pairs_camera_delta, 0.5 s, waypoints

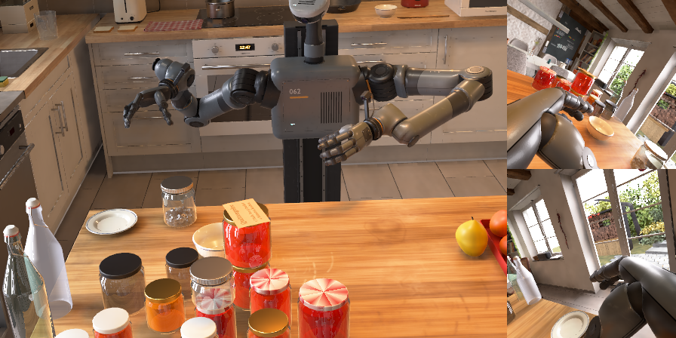R -303 -143 1965, 9 84 -53, -96 -6 -27, 96, tips 17 -13 122, 29 106 124, 6 107 125, -18 107 121. L 190 -64 1830, -93 33 17, 8 -26 96, 96, tips 17 13 122, 29 -106 123, 6 -107 125, -18 -107 121. Camera 910, -4 -90 -42

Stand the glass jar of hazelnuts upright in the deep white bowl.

R: position x=-54 y=+64 z=-111 rotation rx=+3.4 ry=-6.3 rz=-11.3 | L: position x=-186 y=+52 z=-4 rotation rx=+1.6 ry=-8.0 rz=+4.1
